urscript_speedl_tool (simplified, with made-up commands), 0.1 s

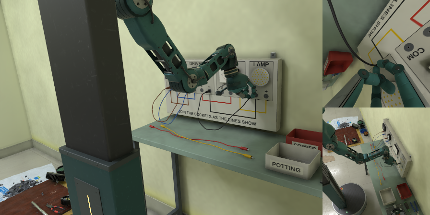R 375 316 1209, 61 70 37, 37 -66 65, 17, tips 0 29 105, 9 5 154, -9 5 154. Base. Camera 1357, -2 26 96, 100 9 0

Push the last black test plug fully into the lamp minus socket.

speedl(in_tool([0.000, 0.000, 0.000, 0.00, 0.00, 0.00]), a=5)
rq_move(223)
set_thumb([0.000, 0.000, 0.000])
set_index([0.000, 0.000, 0.000])
set_middle([0.000, 0.000, 0.000])
set_base([0.000, 0.000, 0.00])
